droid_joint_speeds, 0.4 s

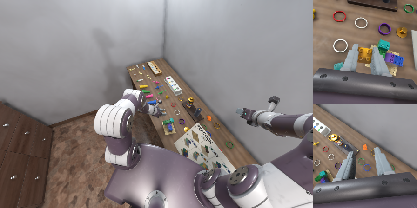R joints 30 0 18 123 95 21 63, 463 -325 418, 71 1 -70, 1 -100 0, 43. L joints 10 18 86 57 104 37 25, 481 127 138, 48 -52 -71, -74 -67 -2, 31. Torso joints 820. Base. Camera 12 25 907, 56 20 -80, 34 -94 0

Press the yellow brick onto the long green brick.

[0.00, 0.00, 0.00, 0.00, 0.00, 0.00, 0.00, 0.54, -0.21, 0.11, 0.00, -0.03, -0.05, 0.06, -0.11, 1.00, 0.000, 0.000, 0.000, 0.000]
